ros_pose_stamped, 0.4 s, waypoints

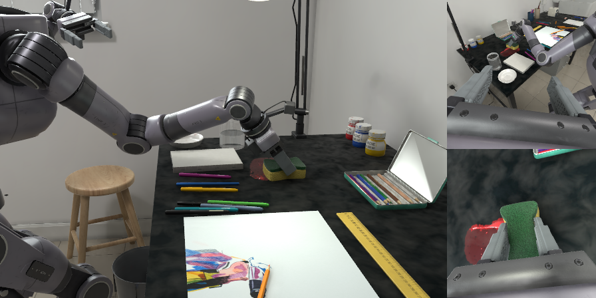R 478 -585 782, 54 -28 -79, -61 -78 -14, 43. L 399 50 1062, -1 -94 -33, -97 9 -23, 94. Camera -412 -1098 1158, 74 59 -32, 62 -78 0
right_pose: {position: {x: 0.4776, y: -0.5847, z: 0.7817}, orientation: {x: 0.887, y: -0.329, z: 0.322, w: 0.041}}
right_gripper: {position: 0.0429}
left_pose: {position: {x: 0.3989, y: 0.0497, z: 1.0619}, orientation: {x: 0.498, y: -0.646, z: 0.455, w: 0.356}}
left_gripper: {position: 0.0940}

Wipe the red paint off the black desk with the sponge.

right_pose: {position: {x: 0.5209, y: -0.5459, z: 0.7817}, orientation: {x: 0.880, y: -0.339, z: 0.331, w: 0.008}}
right_gripper: {position: 0.0410}
left_pose: {position: {x: 0.3991, y: 0.0497, z: 1.0618}, orientation: {x: 0.498, y: -0.646, z: 0.455, w: 0.357}}
